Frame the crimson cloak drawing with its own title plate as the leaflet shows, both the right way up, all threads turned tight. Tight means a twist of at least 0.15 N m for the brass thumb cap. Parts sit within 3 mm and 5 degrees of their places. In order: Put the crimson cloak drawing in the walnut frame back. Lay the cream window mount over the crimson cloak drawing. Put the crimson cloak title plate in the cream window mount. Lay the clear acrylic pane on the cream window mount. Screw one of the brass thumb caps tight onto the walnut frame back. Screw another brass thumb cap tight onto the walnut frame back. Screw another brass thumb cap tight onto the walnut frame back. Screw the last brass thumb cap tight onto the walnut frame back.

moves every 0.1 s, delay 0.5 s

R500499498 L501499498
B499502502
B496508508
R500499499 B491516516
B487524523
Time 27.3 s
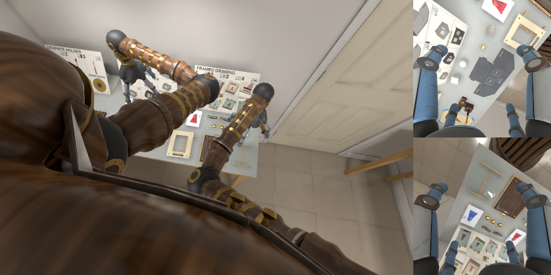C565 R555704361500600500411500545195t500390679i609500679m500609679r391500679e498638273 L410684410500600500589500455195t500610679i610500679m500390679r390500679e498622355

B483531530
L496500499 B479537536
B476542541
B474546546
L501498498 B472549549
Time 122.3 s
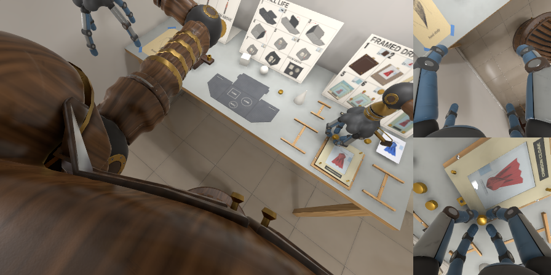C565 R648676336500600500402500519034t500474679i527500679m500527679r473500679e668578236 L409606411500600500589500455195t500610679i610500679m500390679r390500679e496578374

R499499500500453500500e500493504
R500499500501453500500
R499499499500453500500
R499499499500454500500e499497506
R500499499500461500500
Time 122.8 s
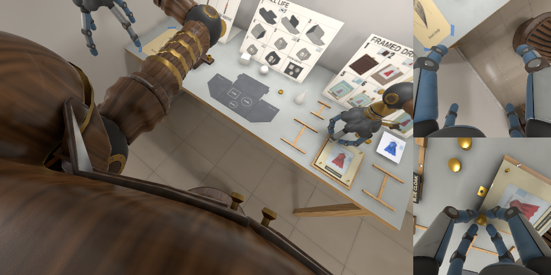C565 R648676336500600500430499429034t500474679i527500679m500527679r473500679e668574238 L409606411500600500589500455195t500610679i610500679m500390679r390500679e496578374

R500499499500479500500
hold
hold
Rt500502500i499500500m500498500r502500500
R499499499501502500500t500505500i495500500m500495500r505500500
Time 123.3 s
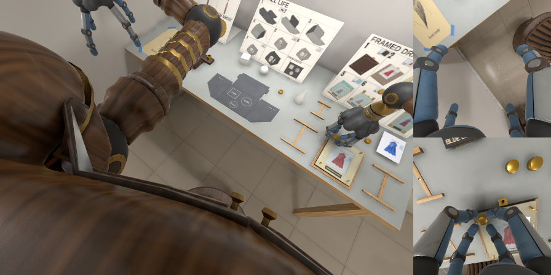C565 R648676336500600499503499400034t500474679i527500679m500527679r473500679e668571239 L409606411500600500589500455195t500610679i610500679m500390679r390500679e496578374

R499499500500504500500m500495500r505500500
R500499500500507500500t500505500i495500500m500494500r506500500
R499499500500522500500t500505500i495500500m500494500r506500500e499502504
R499499499500539500500t500505500i495500500m500494500r506500500
R499499499500546500500t500499500i499501500m500499500r506500500e499506502
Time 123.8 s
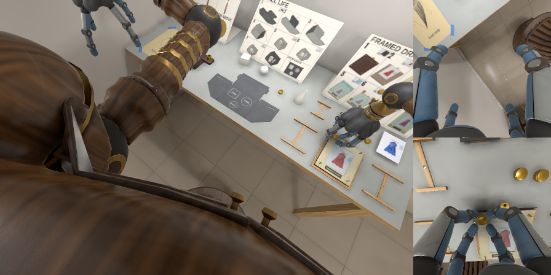C565 R648676336500600500503500400030t500476679i526500679m500526679r475500679e668571239 L409606411500600500589500455195t500610679i610500679m500390679r390500679e496578374

R499500498500547500500t500503498i495501497m500494497r505500497
R499500498500547500500t500508496i490501495m500489494r510500494e499508502
R499500499500546500500t500512494i484501492m499484492r515500491
R500499499500546499500t500512494i484501492m499484492r515500491e499507502
R499499499500547500500
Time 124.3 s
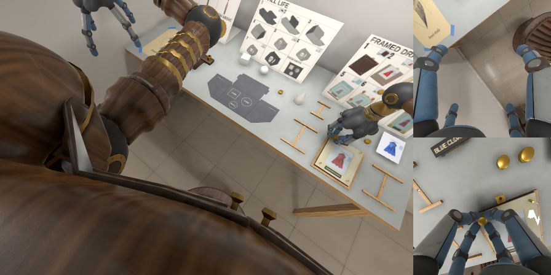C565 R648676336499600500445500416022t500480680i521499680m500521680r481500681e668573238 L409606411500600500589500455195t500610679i610500679m500390679r390500679e496578374

R499499499500547500500m500484491r515500491e499507501
R499499499500547500500
R499499499500546500500
R499499499500546500500e498510503
R499499499500547500500
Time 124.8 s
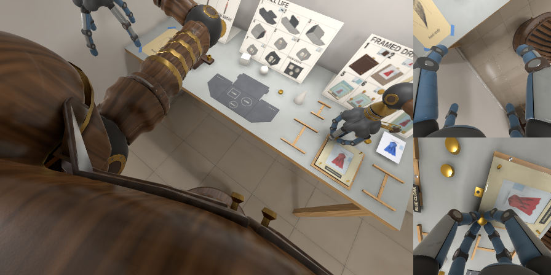C565 R648676336500600500402500482018t500481679i520499679m500519679r482500679e668577237 L409606411500600500589500455195t500610679i610500679m500390679r390500679e496578374

R499499499500547500500e498509503
R499499499500546500500
R499499499500546500500e498509502
R499499499500547500500
R499499500500547500500e497512503
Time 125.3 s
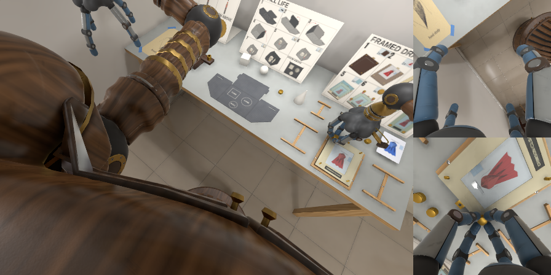C565 R648676336500600500431500572018t500481679i519500679m500519679r481500679e668581235 L409606411500600500589500455195t500610679i610500679m500390679r390500679e496578374

R499499500500547500500
R499499500500546500500e497512502
R499499499500547500500
R499499499500548500500i486499492m501485491r515499492e497512501
R499499499500548500500
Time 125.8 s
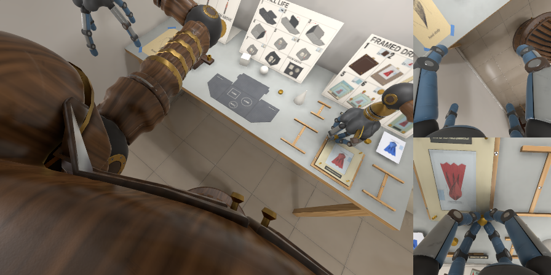C565 R648676336500600500504500600018t500481679i520500679m500519679r482500679e667586234 L409606411500600500589500455195t500610679i610500679m500390679r390500679e496578374

R500499500500548499500e496514501
R500499500500549499500
R499499499500549500500e495515501
R499499499501549500500
R499499499500549499500e494515502
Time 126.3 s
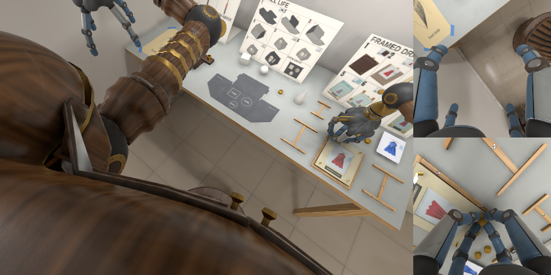C565 R648676336500600500581500558018t500481679i520499679m501519679r482500679e665593233 L409606411500600500589500455195t500610679i610500679m500390679r390500679e496578374

R499499499500549499500
R499499500500548500500e493517503
R499499499500548500500
R499499499500541500500e494514503
R499499499500522499500
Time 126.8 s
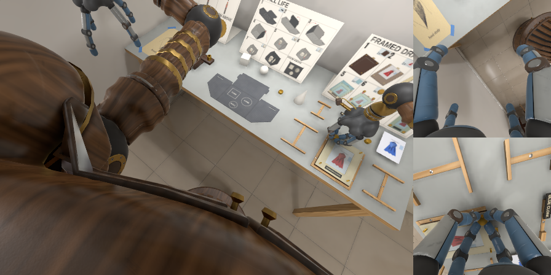C565 R648676336500600500595500469018t500481679i520499679m501519679r482500679e663602232 L409606411500600500589500455195t500610679i610500679m500390679r390500679e496578374

R499499499500506499500
Ri485501492m499485493r514499493
hold
Rt500507497i491501496m499491496r508499496
R499498499500498500500t500501499i498500499m500498499r502500499
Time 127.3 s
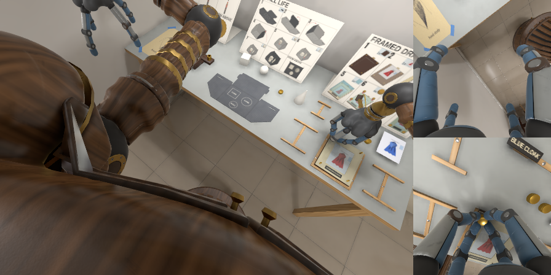C565 R648676336500600500548500412018t500481679i520499679m501519679r482500679e660609232 L409606411500600500589500455195t500610679i610500679m500390679r390500679e496578374

R499497499500489500500t500499500i501500500m500501500r499500500
R500498499500471500500t500499500i501500500r499500500e504488504
R500498500500457500500t500498499i502499499m501502499r498500499
R499499500500452500500t500498499i502499499m501503499r498500499e507482505
R499499499500451500500t500494499i506500499m501507499r493501499
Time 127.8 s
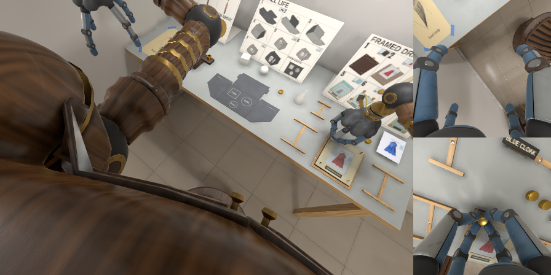C565 R648676336500600500549500413020t500481679i521499679m501520679r482500679e660609232 L409606411500600500589500455195t500610679i610500679m500390679r390500679e496578374

R499499499500451500500t500495500i504501500m500506500r493501500e505484505
R500499499500451501500m499503500r495500500
R500499499500451501500r498500501e504485505
R499499499500451500500
R499498499500452500500e504485505
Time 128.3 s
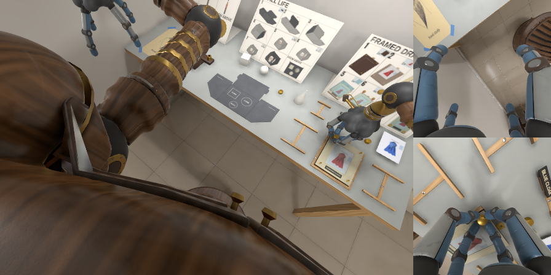C565 R648676336501600500596499471028t500476679i524499678m501524678r478500678e663601233 L409606411500600500589500455195t500610679i610500679m500390679r390500679e496578374

R499499499500453500500
R500499500500453500500e502488506
R499499500500453500500
R500499499500453500500e502488505
R499499499500453501500
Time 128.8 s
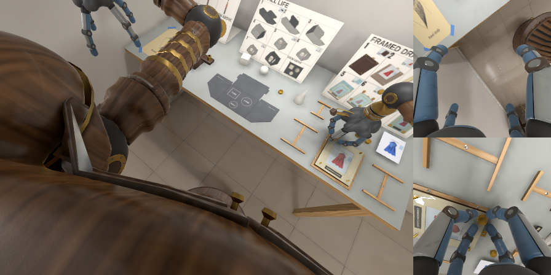C565 R648676336501600500574500567034t500473679i527499678m500527679r473500679e666592233 L409606411500600500589500455195t500610679i610500679m500390679r390500679e496578374

R499498499500454500500e501490507
R499499499500454500500
R499499500500453500500e501490506
R499499500500453500500
R499499499500453500500e501490505
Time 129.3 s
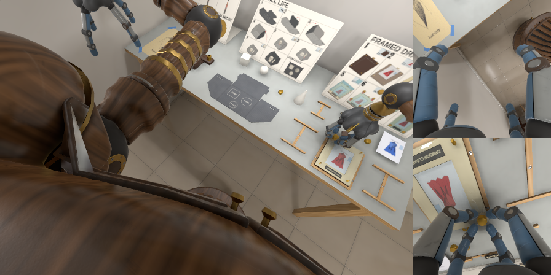C565 R648676336500600500502500600034t500473679i527499678m500527679r473500679e667586234 L409606411500600500589500455195t500610679i610500679m500390679r390500679e496578374

R500499499500453500500
R500499499500454500500
R499499499500454500500e500493505
R499499499500453500500
R500499500500453500500e500492505
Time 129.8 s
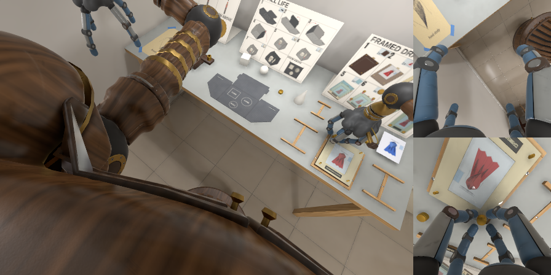C565 R648676336500600500423500564034t500473679i527499678m500527679r473500679e668580236 L409606411500600500589500455195t500610679i610500679m500390679r390500679e496578374

R499499499500454500500
R499499499500454500500
R499499500500453500500e500494504
R500499500501453500500
R499498499500453500500e500493504
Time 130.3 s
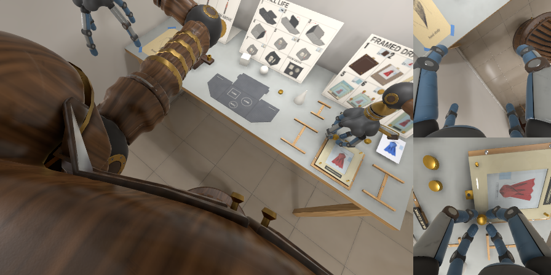C565 R648676336500600500402500480034t500473679i527499678m500527679r473500679e668576237 L409606411500600500589500455195t500610679i610500679m500390679r390500679e496578374

R499499499500453500500
R499499500500453500500e499496506
R500499499500464500500
R500499499500484500500
R499500499500497500500
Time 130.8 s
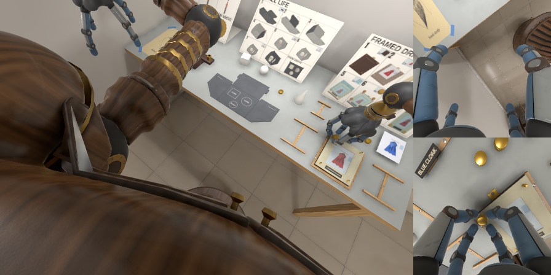C565 R648676336500600500455500411034t500473679i527499678m500527679r473500679e668572239 L409605411500600500589500455195t500610679i610500679m500390679r390500679e496578374

R499499499
hold
R500499499t500505500i496501500m500496500r506500500
R500500499500501500500
R499500499500503500500t500505500i496500500m500495500r506500499
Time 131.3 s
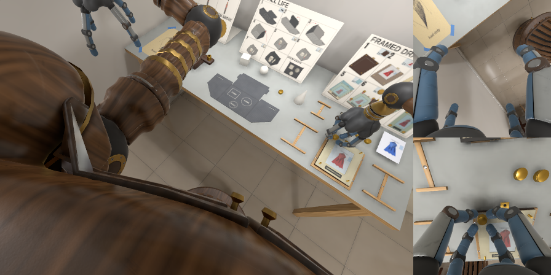C565 R648676336500600499504499400034t500473679i527499678m500527679r473500679e668571239 L409606411500600500589500455195t500610679i610500679m500390679r390500679e496578374

R499500500501504500500t500505500i495500500m500495500r506500499
R499499500501514500500t500501500m500495500r506500500
R499499499500531500500t500499500i495500500m500495500e499503504
R499499499500543500500t500503498i497500498m500497498r503500498
R500500499500547500500t500511495i487501493m499488493r511499493
R500500499500547500500t500517492i478501487m499479487r522499486e499508502
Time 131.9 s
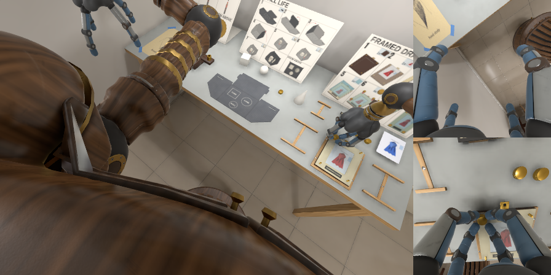C565 R648677336500600500500500400023t500479679i522500679m500522679r479500679e668571239 L409606411500600500589500455195t500610679i610500679m500390679r390500679e496578374

R499500499500546500500t500518490i475501484m500475484r526499483
R499499499500546500500i476501485e499506502
R499499499500547500500
R499499499499547500500
R499500499500546500500t500517490r524499485e499507501
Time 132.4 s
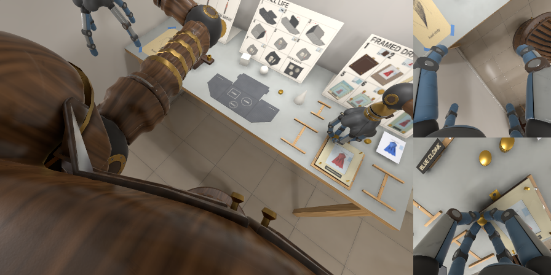C565 R648676336500600500431500428018t500481678i519499678m500519678r481501679e668574238 L409606411500600500589500455195t500610679i610500679m500390679r390500679e496578374

R499500499500546500500
R499499499500547500500
R499500499500547500500e498511502
R499500499500546500500
R499500499500546500500e498510502
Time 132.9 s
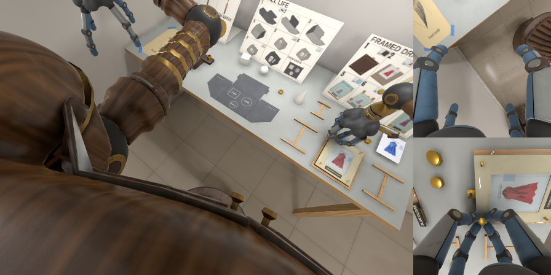C565 R648677336500600500400500508018t500481678i519499678m500519678r482501678e668577237 L409606411500600500589500455195t500610679i610500679m500390679r390500679e496578374

R499500499500547500500
R499500499500547500500e498510501
R499500499500546500500
R499500500500546500500i477503486
R499500500500547500500e497513502
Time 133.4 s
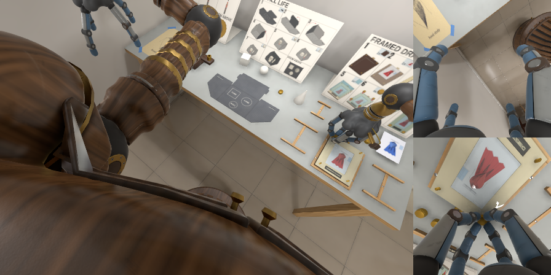C565 R649677336500600500444500583018t500482678i519499678m500519678r482501678e668582235 L409606411500600500589500455195t500610679i610500679m500390679r390500679e496578374

R499500500500547500500
R499500500500547500500e497511501
R499500500501548500500
R499500500501549500500
R499500499500549500500e495516502
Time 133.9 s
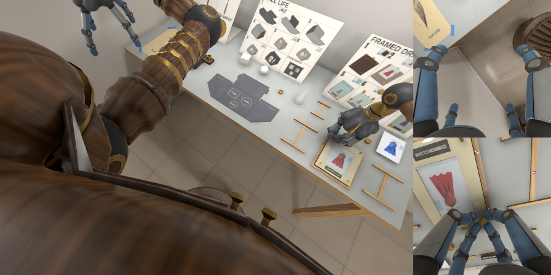C565 R648676336500600500530500595017t500482678i519499678m500519678r482501678e667588234 L409606411500600500589500455195t500610679i610500679m500390679r390500679e496578374

R500500500500549500500t500517490i477506486m498476485r523495486
R499500500500549499500m495476485r522493486e495515502
R500500500500549499500i477508485m494476485
R500500500500549500500e494516502
R500500500500549500500t500517490i477510486m492476485r521491487
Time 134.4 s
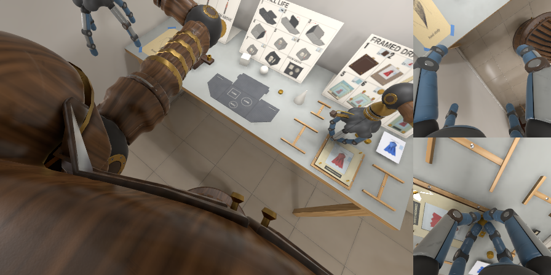C565 R648677336500600500594500534017t500482678i519497678m504519678r483504678e665596233 L409606411500600500589500455195t500610679i610500679m500390679r390500679e496578374

R500501500500549499500e493517502
R499500499500485500500i478513486m488476485r521488487
R499501498t500513492i482504489m494480488r520493488
Rt500506497i487501492m497486492r516497491
Rt500507496i486499492m499484491r518498490
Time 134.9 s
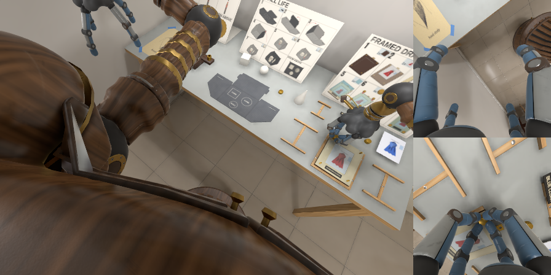C565 R648676336499600500584500445016t500483677i518495677m507519678r484506677e662604232 L409606411500600500589500455195t500610679i610500679m500390679r390500679e496578374

Ri484498491m499483490r519499489
R500499499500500500500t500509495i483499490m499482489r520499488
Rt500510494i482499489m499481488r521499487
Ri481499487m499481487r522499486
R499500499
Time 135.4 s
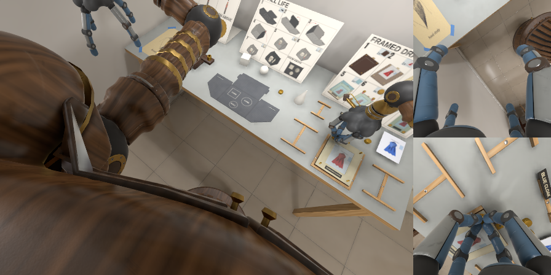C565 R649675336499600500590500456008t500488675i515501676m501515676r484501677e663603233 L409606411500600500589500455195t500610679i610500679m500390679r390500679e496578374

Ri482499487r521499486
Rt500505496i489499492m499488492r514499491
Rt500495501i502499499m499501499r500499498
Rt500489503i509499502m499509502r492500501
Rt500488504i511499504m499511504r490500503
Rt500488504r491500503
Rt500496501i504500501m500504501r496500501
Rt500501500i501500500r499500500
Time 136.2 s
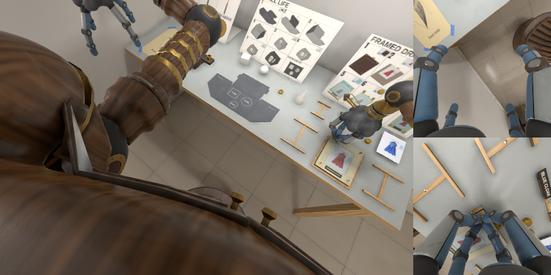C565 R649675336499600500590501456008t500487675i515501676m501514676r484500677e662603232 L409606411500600500589500455195t500610679i610500679m500390679r390500679e496578374

Rt500502500
Rt500501500
hold
R499498499t500497499i503500500m500504500r497500500
R499495499t500493499i507500500m500507500r493500500
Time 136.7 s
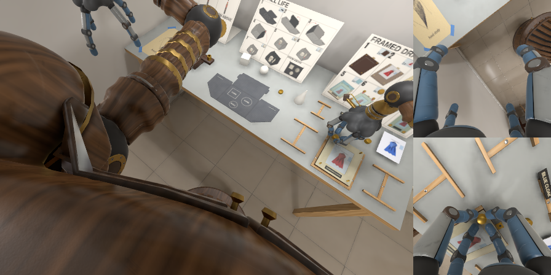C565 R649675336499600500590501456032t500473679i525500679m500525679r475500679e662603232 L409606411500600500589500455195t500610679i610500679m500390679r390500679e496578374

R499493498500497499500t500494500
R504491498500490499500
R511491498500482500500
R519495498500472500500e505485500
R524498497500465500500e506482499
R526499496500462500500e505485500
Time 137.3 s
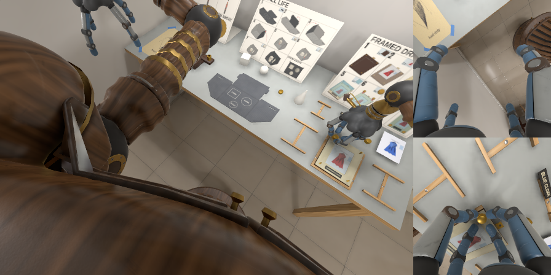C565 R649674336500600500590500456039t500471678i529500678m500529678r471500678e663602232 L409606411500600500589500455195t500610679i610500679m500390679r390500679e496578374

R526498497500460500500e504487500
R526499497500460500500e503488501
R527499497500461500500e503487501
R526499497500461500500e502490502
R526498497500460500500e502490503
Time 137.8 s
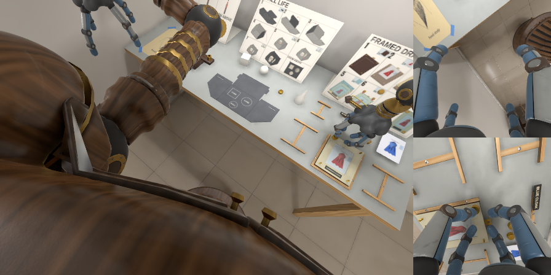C565 R658671335500600500600500504044t500468679i532500679m500532679r468500679e666594231 L409606411500600500589500455195t500610679i610500679m500390679r390500679e496578374

R526499497500461500500e501492503
R526499496501462500500e501494503
R523499497501465499500e501493504
R519499497500470499500
R515500498500476499500
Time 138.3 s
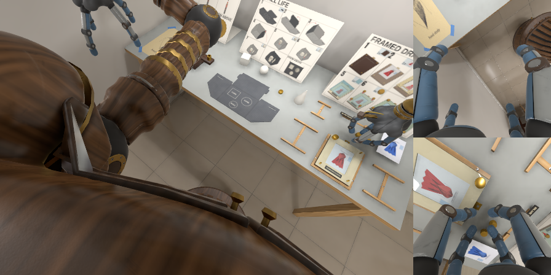C565 R673671334500600500570500572044t500468679i532500679m500532679r468500679e667588230 L409606411500600500589500455195t500610679i610500679m500390679r390500679e496578374

R511503498500482499500
R506505499500490500500
R501506500500496500500
R499504500
hold
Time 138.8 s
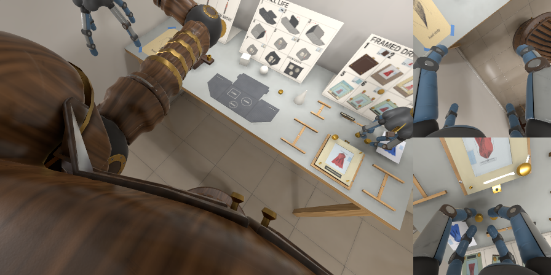C565 R686672333500600500512500599044t500468679i532500679m500532679r468500679e668585230 L409606411500600500589500455195t500610679i610500679m500390679r390500679e496578374

hold
R499502500500501499500
R499506500
R498510500500501500500
R499511500e498505506
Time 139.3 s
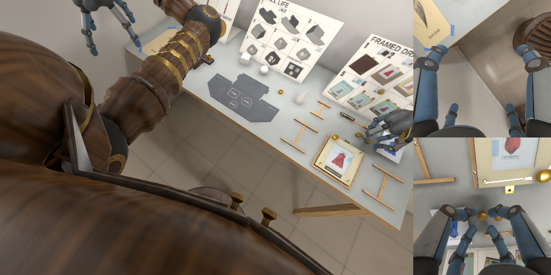C565 R688675332500600500498500600044t500468679i532500679m500532679r468500679e667586231 L409606411500600500589500455195t500610679i610500679m500390679r390500679e496578374

R499509500
R499504499
R499501499
hold
hold
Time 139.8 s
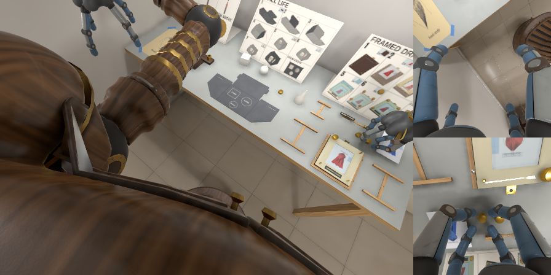C565 R688679333500600500499500600044t500468679i532500679m500532679r468500679e667588232 L409606411500600500589500455195t500610679i610500679m500390679r390500679e496578374

hold
R499499500500499500500t500505500i496500500m500496500r505500500
R499499500500498500500
R499499500501498499500t500505500i496500500m500496500r505500500
R499498499501498499500t500505500i495500500m500495500r505500500
R499498499500497500500t500505500r505500500
Rt500505500i495500500m500495500r505500500
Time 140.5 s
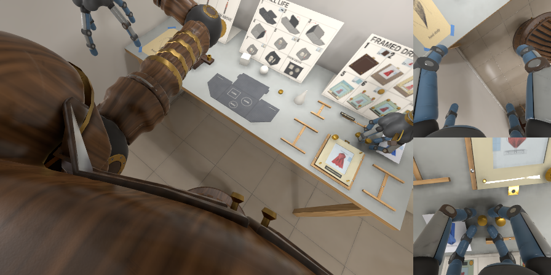C565 R688680333500600500499500600043t500469679i532500679m500532679r468500679e667589232 L409606411500600500589500455195t500610679i610500679m500390679r390500679e496578374

R499499500500499500500t500505500i495500500m500495500r505500500
Rt500505500i495500500m500495500r505500500
Rt500505500i495500500m500495500r505500500
Rt500500499i495500500m500500499r501500500
Rt500504498i496500498m500495498r505500498
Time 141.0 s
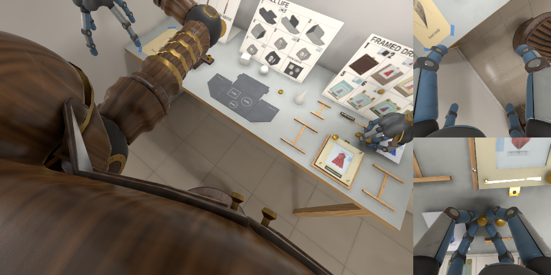C565 R688680333500600500495500600028t500477679i525500679m500525679r476500679e667589232 L409606411500600500589500455195t500610679i610500679m500390679r390500679e496578374

Rt500509495i490500494m500488494r512500493
Rt500511495i488500493m500485493r515500492
hold
Rm500487493r513499493
hold
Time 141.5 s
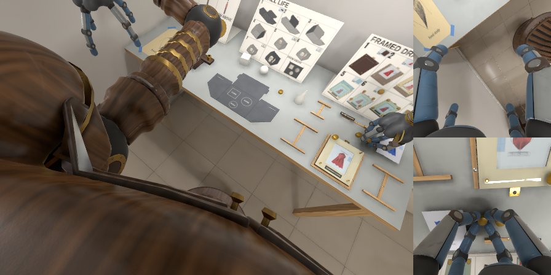C565 R688680333500600500494500600022t500481680i520500680m500522679r479500680e667589232 L409606411500600500589500455195t500610679i610500679m500390679r390500679e496578374

Ri488501493
R499498499
R499492499
R499485499500499500500
R497477497500496500500
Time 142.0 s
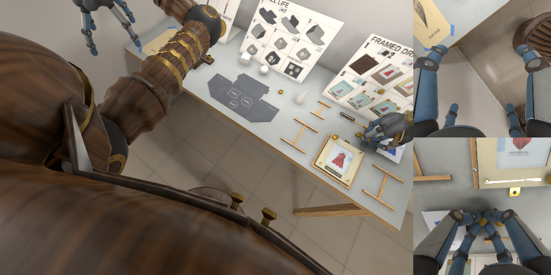C565 R688680333500600500494500600018t500483679i519499679m500520679r481501679e667589232 L409606411500600500589500455195t500610679i610500679m500390679r390500679e496578374

R494474494500491500500e503486496
R489480489500481500500e503487490
R484490483500470500500m499486493r513498493e503491486
R480495478500460500500t500510495i486502493m499484492r515498492e502495480
R477496475499455500500t500512493i484502491m499483490r517498490e502493480
R476497474499453500500m499482490r518499490e501494478
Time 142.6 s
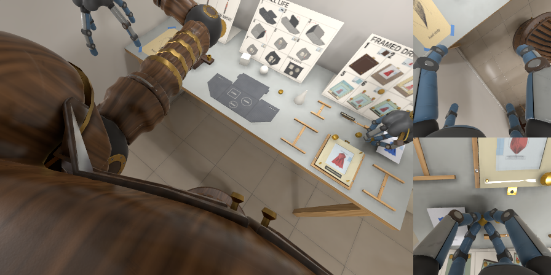C565 R687673332501600500490500599018t500483679i519499678m500520679r481501679e668584229 L409606411500600500589500455195t500610679i610500679m500390679r390500679e496578374

R476498473499453501500e501493479
R476497474500453501500e500493478
R475497474500452501500e500491481
R476497474499452501500e499491481
R476497473499453500500e499490482
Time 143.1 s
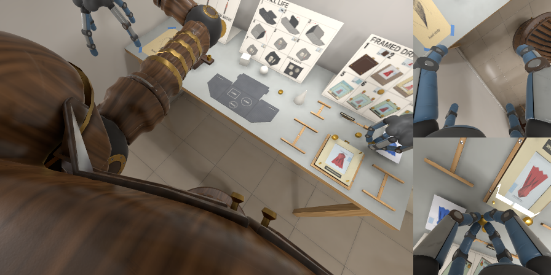C565 R677669320501600501423500563018t500483679i518500678m500520679r481500679e669579216 L409606411500600500589500455195t500610679i610500679m500390679r390500679e496578374

R476497474500453500500e499488482
R476497474499453501500
R476497474499453501500
R476497475500454501500e497490486
R478498477500459501500i486500492e498488487
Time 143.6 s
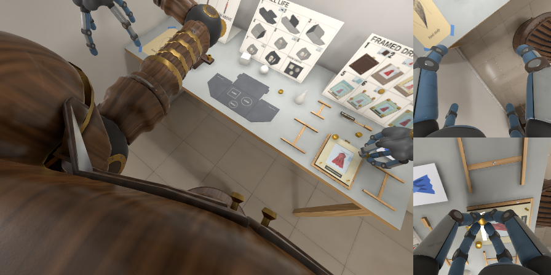C565 R665668307500600501401500486017t500483679i518500678m500520679r481500679e669574203 L409606411500600500589500455195t500610679i610500679m500390679r390500679e496578374

R482497480500464500500e497489490
R485498484499471500500e499492493
R489497488500478500500e500491496
R491500491500485501500e500497497
R495498495500491501500e501497500
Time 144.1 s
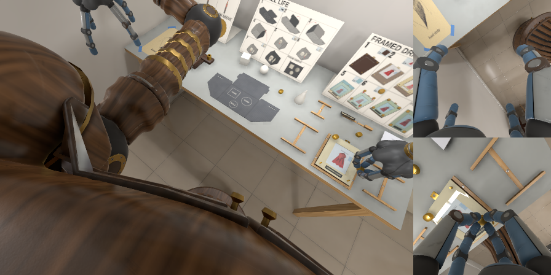C565 R652667293499600500448500414017t500483678i518500678m500520679r481500679e668567193 L409606411500600500589500455195t500610679i610500679m500390679r390500679e496578374

R497500497e501500503
Re501501504
Rm498482490r517500490
R499498500500500500500
R499499500
